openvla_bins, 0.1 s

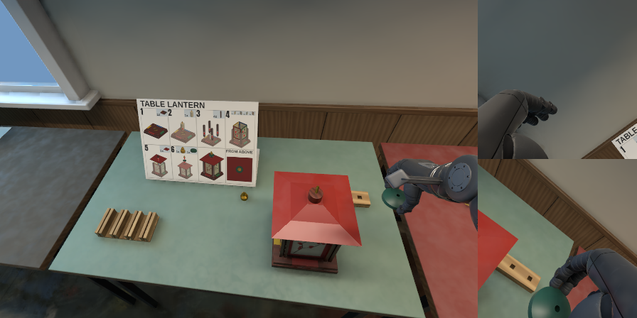R 354 83 560, 7 66 75, 13 -75 65, 50, tips 15 13 124, 24 78 125, 6 78 125, -10 42 56, -22 42 51. L -436 -167 404, 16 20 97, -16 97 -18, 96, tips 15 12 123, 21 -106 124, 4 -106 125, -13 -107 122, -28 -104 102. Base. Camera 750, -6 -66 -75

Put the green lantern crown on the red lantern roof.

119 117 116 128 128 128 95 128 128 128 128 128 128 128 128 128 128 128 128 128 128 128 128 128 128 128 128 128 255 128 128 128 128 128 128 128 128 128 128 128 128 128 128 128 128 128 128
